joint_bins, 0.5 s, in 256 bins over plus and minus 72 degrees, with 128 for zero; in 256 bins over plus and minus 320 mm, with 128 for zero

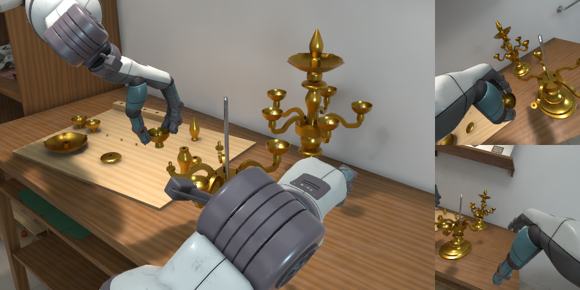R joints 28 44 34 112 85 -79 -9, 603 -497 276, 28 43 -86, 88 23 41, 119, tips 21 -14 152, 30 130 154, 6 130 155. L joints 122 28 -97 127 55 -98 114, 607 -36 250, 9 -3 -100, -96 -25 -8, 42, tips 22 -26 153, 34 -89 155, 9 -88 155. Torso joints 469. Base. Camera 236 -939 664, 44 79 -42, 86 -50 -3

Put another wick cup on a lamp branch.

128 128 128 128 128 128 128 255 128 128 128 128 128 128 128 128 128 127 117 128 123 127 125 133 57 128 128 128 128 128 128 128 128 128 128 128 128 128
